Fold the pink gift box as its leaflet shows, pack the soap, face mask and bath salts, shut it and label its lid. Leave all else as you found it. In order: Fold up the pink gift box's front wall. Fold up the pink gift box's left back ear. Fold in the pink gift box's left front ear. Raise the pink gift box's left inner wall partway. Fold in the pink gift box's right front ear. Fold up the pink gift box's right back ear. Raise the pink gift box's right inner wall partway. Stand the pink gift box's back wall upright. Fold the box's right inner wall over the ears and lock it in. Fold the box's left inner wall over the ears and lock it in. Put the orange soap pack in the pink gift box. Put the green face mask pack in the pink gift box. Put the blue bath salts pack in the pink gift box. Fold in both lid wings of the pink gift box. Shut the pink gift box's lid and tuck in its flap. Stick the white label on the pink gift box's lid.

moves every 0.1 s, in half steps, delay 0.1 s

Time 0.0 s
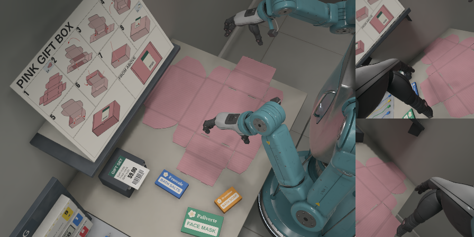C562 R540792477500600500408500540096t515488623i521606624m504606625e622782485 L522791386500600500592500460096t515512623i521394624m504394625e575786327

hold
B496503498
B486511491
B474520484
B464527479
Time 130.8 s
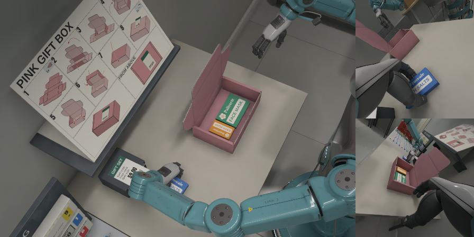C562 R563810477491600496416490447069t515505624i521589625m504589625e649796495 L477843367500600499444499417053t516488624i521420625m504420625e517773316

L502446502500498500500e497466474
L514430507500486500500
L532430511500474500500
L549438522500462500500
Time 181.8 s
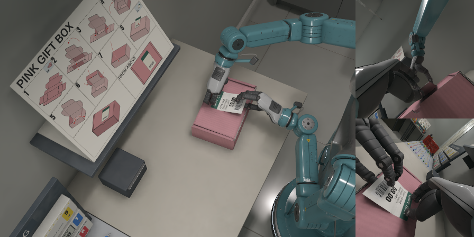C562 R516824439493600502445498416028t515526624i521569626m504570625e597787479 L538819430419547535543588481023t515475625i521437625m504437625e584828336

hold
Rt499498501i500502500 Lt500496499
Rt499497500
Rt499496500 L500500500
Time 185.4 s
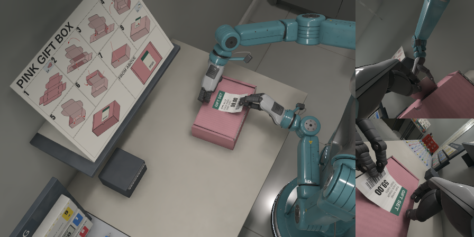C562 R511824442493600503445499416030t514525624i521569625m504570625e594785477 L540820429419547536543588481000t515461625i521447626m504447626e584828335

Lt502477489i499515492m501506495
Rt504501500 Lt503476488i498517492m501507496
Rt504501500 Lm500507497
L498498500m500508496
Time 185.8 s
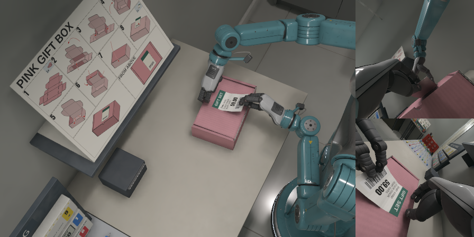C562 R511824442493600503445499416030t515525624i521569625m504570625e594785477 L540820429419547536543588481000t516458624i524449625m505447624e584828335

L496494502i494513494m500509496
Rt503500500 L496490502
L496490502
L494490502
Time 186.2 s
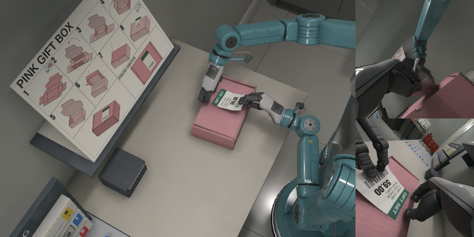C562 R511824442493600503445499416029t516525624i521569625m504570625e594785477 L539818430419547536543588481000t515459623i524451625m505447625e584828335

L494490504
Rt502500500 L494490504
L492492504
L492492504t504477490i495514493
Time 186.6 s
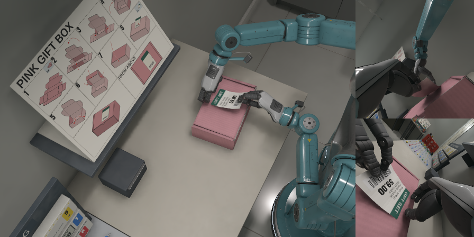C562 R511824442493600503445499416029t516525624i521569625m504570625e594785477 L538816430419547536543588481000t515459623i524450625m505447625e583828336

Rt502499501 L492492504
Rt501499501 L492492504
L492492504
L492492504t505476489i493513493m500509495
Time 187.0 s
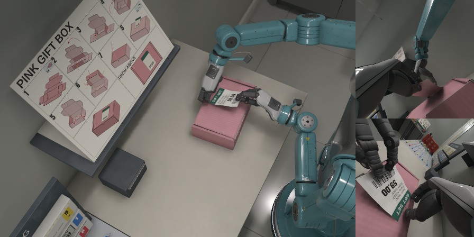C562 R511824441493600503445499416030t516525624i521569625m504570625e594785477 L536815431419547536543588481000t516459624i527452624m505447625e582828337

L494492502
Rt501499500 L496490502
Ri500499500 L498488500
L498488500t508476489i500514494
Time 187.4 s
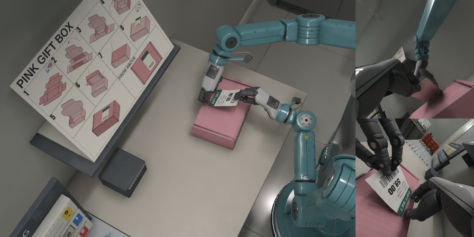C562 R511824441493600503445499416030t516525625i521570625m504570625e593785477 L535813431419547536543588481000t514459623i519450625m504447624e582828338

Rt500499500 L498490500
L498490502
L500490502
hold
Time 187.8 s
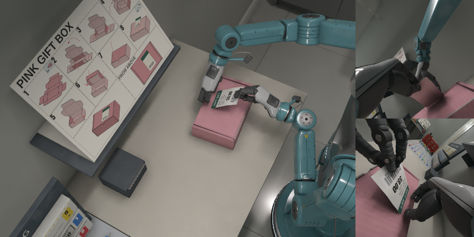C562 R511824441493600503445499416030t516524624i521569625m504570625e593785477 L535810431419547536543588481000t515458623i519449625m504448624e582828338

hold
hold
R500496504 L496492504
R498482506t500499501 L494484508
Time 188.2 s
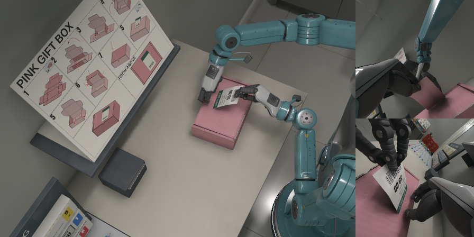C562 R511824441493600503445498416030t516524624i521569625m504570625e594785477 L535809431419547536543588481000t515458623i519449625m504448624e582828338

R492466508 L492484510500502500500
R492462508t499500500 L490492510t506477489i501516492m500506496
R492466508 L484498507500504500500
R492472508t500501499 L484500507500506500500
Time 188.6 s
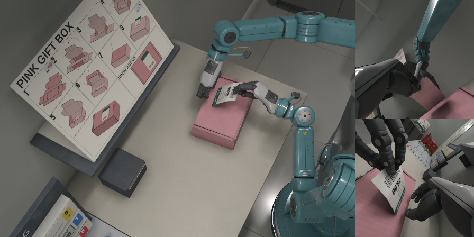C562 R510819443494600503445499416031t515523625i521569625m504570625e592782477 L533807433420547536543588481000t515458623i518449625m504448624e581827340

R496482504 L488504508
L492508506500504500500
L496514504m501505498
L500518500
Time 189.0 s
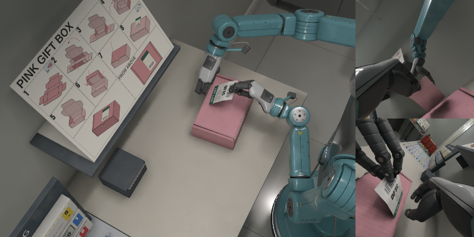C562 R509815444494600502445499416030t515524624i521569625m504570625e591779477 L531807435421547539542588479000t515458623i517448625m503448623e579827340

R502502498 L506520496
R506506498 L512522494
R510508496 L514524495
R512510494 L514526495t505478490
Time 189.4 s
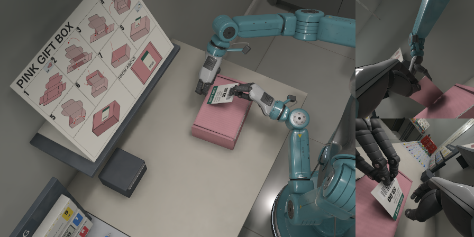C562 R509815443494600503445499416030t515524624i521569625m504570625e591780477 L532811434421547539542588479000t515458623i517448625m504448624e579827338

R514510495 L512526494
R514512495 L512524494
R514510493 L508522496
R512510492 L506520496
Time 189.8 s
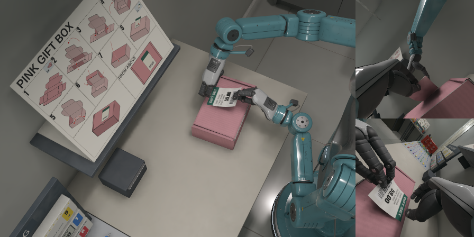C562 R512817442494600503445499416030t515524624i521569625m504570625e594782479 L535817433421547540542588479000t515458623i517448625m504448624e581828336

R510508496 L504516498t504478490i502518492
R508506498 L502510498
hold
L500502500i498515493
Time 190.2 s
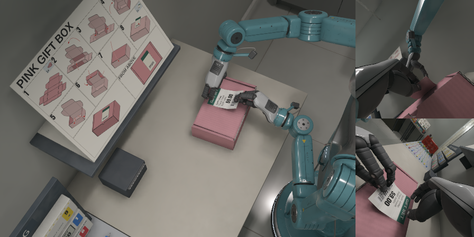C562 R515819441494600503445499416030t515524624i521569625m504570625e596784480 L536820433421547539542588479000t516458623i522449625m504448624e581828335

R500500498
hold
hold
L500500500500496500500
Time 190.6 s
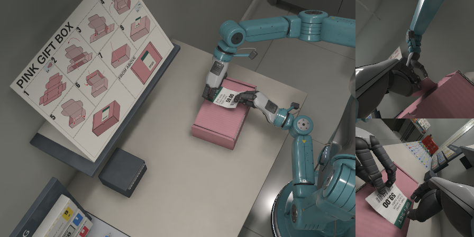C562 R515819441494600503445499416030t515524624i521569625m504570625e596784480 L536820433421547539542588479000t517458624i525450625m504447625e581828335

L500500500500492500500
R500504500 L500500502500492500500
R500510500 L500500502500492500500
R500518500 L500500500500492500500
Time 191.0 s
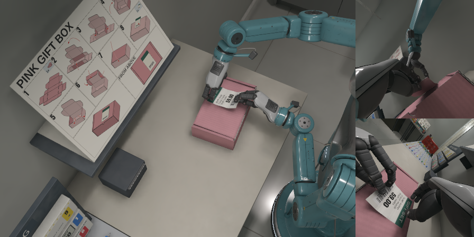C562 R515819441494600503445499416030t515524624i521569625m504570625e596784479 L536820433419547536543588481000t517458624i526450625m504447625e583828337

R500522500 Lm501508496
R500520500
R500518500
R500518500
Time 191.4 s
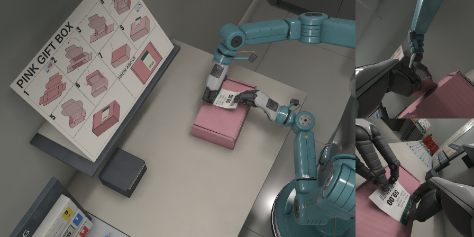C562 R515823441494600502445499416030t515524624i521569625m504570625e596786479 L535820433418547533543588483000t517458624i526450625m505447625e584828339

R500518500
Ri500502500
hold
Rt500501501i500503501 Lt503477489i494515493
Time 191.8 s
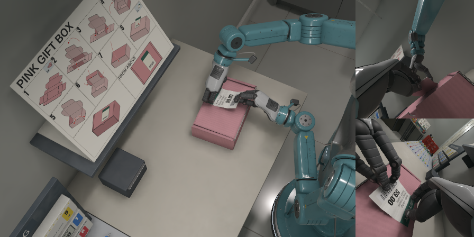C562 R515824441493600502445498416030t515524624i521567625m504570625e596787478 L535820432418547533543588483000t517458624i526450625m505447625e584828339

Rt500500501i500502501
Rt500504499i500499500m500498499 Lt502482493i496512494m500506497
R500518502t500507498i500496499m500497499 Lt502494498i502505498m500502499
Rt500505499i500497499m500498499 Lt502501500i505501500m500499500
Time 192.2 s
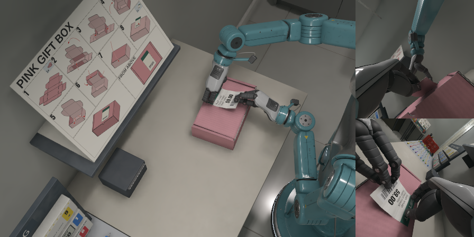C562 R515824441493600502445498416029t515525624i521568625m504569625e596787478 L536820433418547533543588483000t515458623i520449625m505447625e584828339

Ri500498500 Lt501501500i503499500m500498500
Rt500502500m500499500 L500500502t500502500i501498500m500498500
Rt500501500 Lt500502500i501498500m500497500
Ri500499500 Lt500506500i500492500m500494500
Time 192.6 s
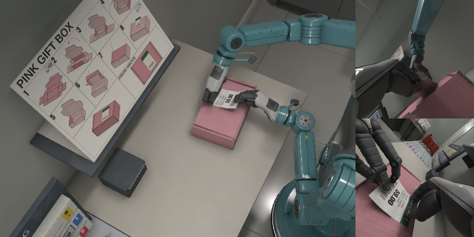C562 R514825441493600502445498416024t515528623i521567625m504567624e596787478 L536820432418547533543588483000t516460624i526448625m505445625e584828339

Rt500499500i500500501m500501500 Lt500511500i499490500m500493500
Rm500501501 Lt500511500i497491500m499494500
Rt500498501i500501501 Lt500510500
Lt500506500i497498500
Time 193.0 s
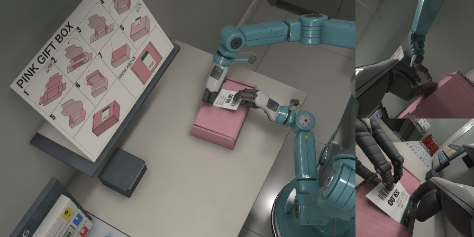C562 R514825440493600502445498416025t515527623i521566625m504567625e596787478 L536820432418547533543588483016t515470624i525439625m505438625e584828339

Li498499500
Lt500501500
Lt500499500
Lt500498500
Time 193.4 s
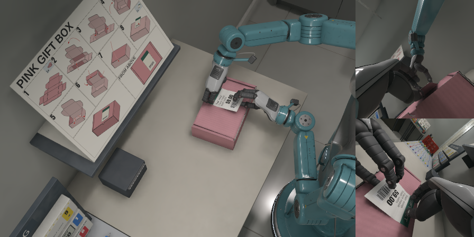C562 R514824441493600502445498416025t515528624i521566625m504568625e596787478 L535820433418547533543588483024t515476624i522437625m504437625e584828339

Rt500497501i500502500 Lt501497500
L504500498t501496500
L506498498
L508498496t500497500e498500498
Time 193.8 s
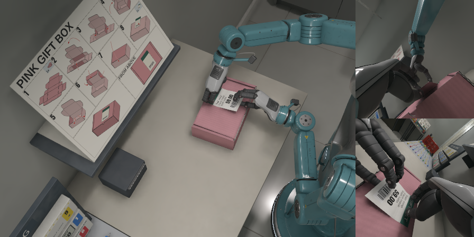C562 R514825441493600502445498416024t515528624i521567625m504568625e596787478 L536820432418547533543588483021t515473624i521437625m504437625e584828339

L510498496t500497500
hold
L508498498
hold
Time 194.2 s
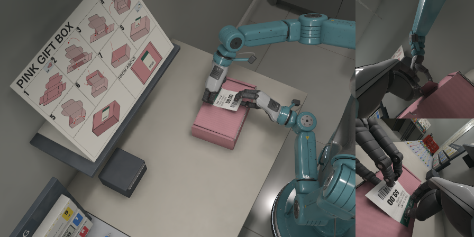C562 R514825441493600503445499416025t516528624i521567625m504568625e596787478 L537820432418547533543588483019t516471625i521437625m504437625e583828338

hold
hold
hold
L496502502
hold
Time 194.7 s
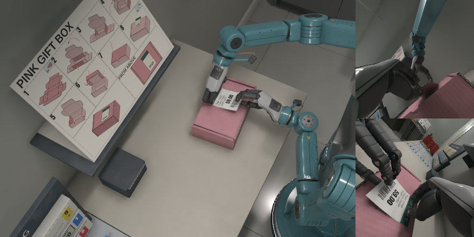C562 R514825441493600503445498416024t515528624i521567625m504568625e596787478 L538820432418547533543588483018t515470624i521437625m504437625e584828338

hold
hold
L510498492
L519496483
L509494468
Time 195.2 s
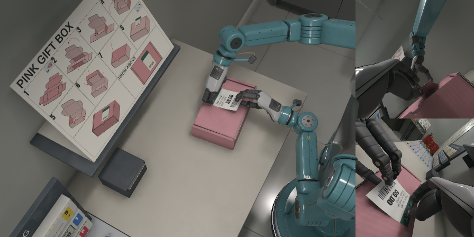C562 R514825441493600503445498416024t515528624i521567625m504568625e596787478 L538819431418547533543588483018t515470624i521437625m504437625e584828338

L492492458t500497500i500503500m500502500
L478490451502500494500t500495500i500505500m500504500
L468492455509502486500m500504500
L455498468517506471500t500495500i500505500m500504500
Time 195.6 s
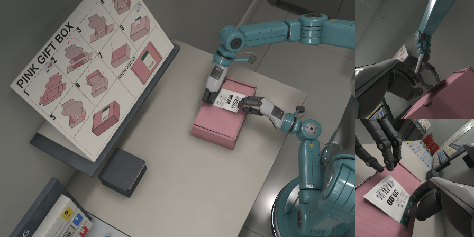C562 R514825441493600503445498416024t515528624i521567625m504568625e596787478 L538818423419548534545588483014t516467624i521439625m504438625e585828330

L449506482526510455500t500495500i500505500m500504500
L446510488530512447500t500495500i500505500m500504500e475496477
L446512490532510449500t500495500i500506500m500505500e469494479
L454514494526508459500t499495500m500505500
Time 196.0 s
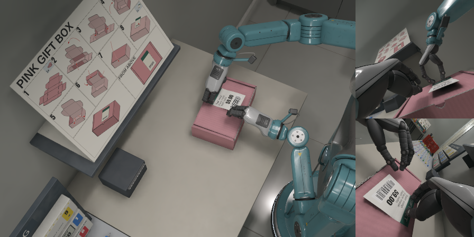C562 R514825441493600503445498416024t515528624i521567625m504568625e596787478 L529819418438562548568573493003t516462625i521445626m504443625e581828323

L468518499519506469500m500505500
R502516504 L482524501511504482500t500495499i499504499m500501500
R504514502 L492528504t501487495i499510496m500503498
R510514500 L498522504t501487495
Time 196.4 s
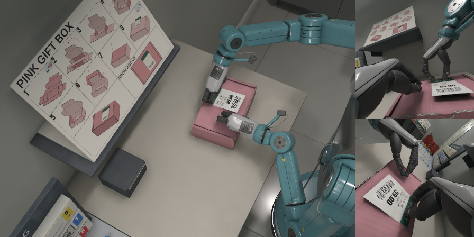C562 R514825441493600503445498416024t515528624i521567625m504568625e596786478 L522822418456566561583556500000t515458625i522448626m504449625e577827320

R518514497 L500514502t501494498i499505498m500501500
R526514493 L500508502t501497499i499504499m500500501
R530514491e521508515 Li499504499
R530514491 Lt501494498i499507498m500501500
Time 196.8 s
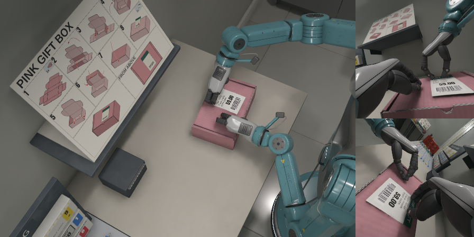C562 R517825440493600503445498416024t513529624i521568625m504568625e598788480 L522825418456566561583556500000t514457624i521448626m504448625e578827319

R530514491
R530516489m500501500
R530516489
R530516489
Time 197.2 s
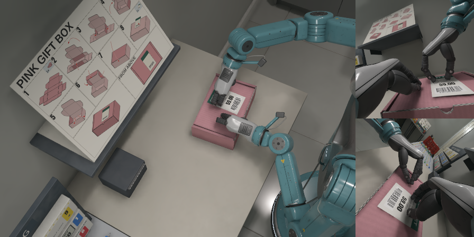C562 R522825437492600503445498416025t512527624i521568625m504568625e602789482 L522825418455566561583556500000t514457624i521449626m504449625e578827319

R530514489
R530514489
R530514489
R530514489
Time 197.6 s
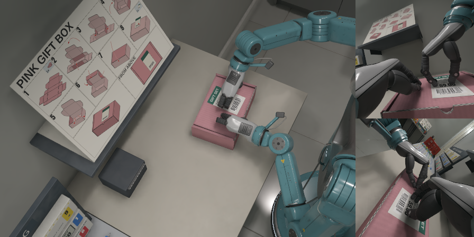C562 R528825435493600503445498416026t511527624i521568625m504569625e606791484 L522825418455566561583556500000t514457624i521449626m504449625e578827319

R528514489
R526508491
R526498495 L498504500
R520476507500502498500 L496488496
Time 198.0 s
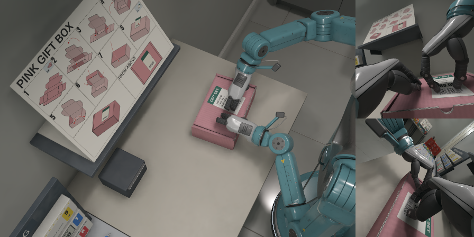C562 R533825433493600503445499416027t512527624i521568625m504569625e609792486 L522825418455566561583556500000t514457624i521449626m504449625e578827319

R513452521500504500500t501499500i500501500m500501500 L492468490498500500500i500505498
R518446545498510498500t500495500i500506500m500506500 L485452473492504504500t501504501i500495501m500491502e465492483
R529454571496518496500t500486500i500514500m500514500 L476448457484510509500t501524502i501476502m500476502e443482460
R537460589496524496500t500481500i500519500m500519500 L462450437471516517500t502532502i500468501m500465501e425466431
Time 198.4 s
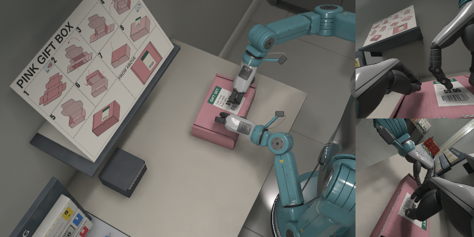C562 R537817437494600503442499418031t515524625i521570625m504570625e612789490 L520819415456567559582557497000t514457624i522448626m504447625e574826318

R538462596498526496500t500484500i500515500 L453454422463520523500t501534499i500471499m500474499e411444409
R540464598498526494500 L449456414459524524500i499480497m500483498e408422394
R538466596496524494500 L451460416461522525500m500493499e418406393
R535470583496522496500m500501500 L461466432467518521500i500495499
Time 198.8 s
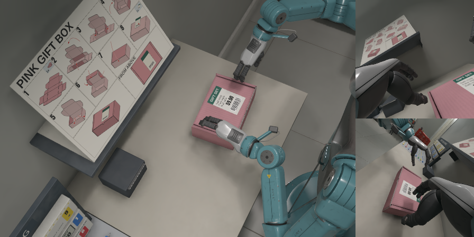C562 R546809457497600502428499430067t515506625i521588625m504588625e625783499 L511809399453574548571564471061t516492625i521416626m504415626e557815300

R527476567498518496500 L472476453477512513500
R515486539 L485488475488506506500
L494498492496502502500
hold
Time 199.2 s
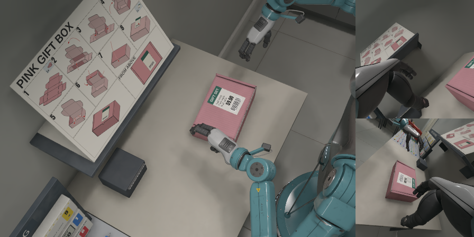C562 R551803471500600500420500440069t515504625i521589625m504589625e634779504 L505804388449577540560564453070t515496624i521411625m504411625e548800286

L500502500
hold
hold
R500502500
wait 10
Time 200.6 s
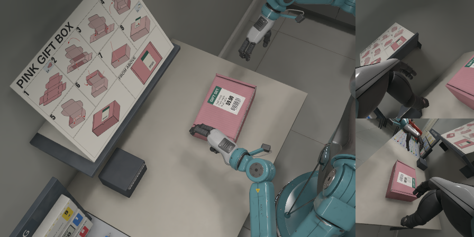C562 R551804471500600500420500440069t515504625i521589625m504589625e634779504 L505804388449577540560564453070t515496624i521411625m504411625e548800286

hold
hold
L500500498
hold
hold
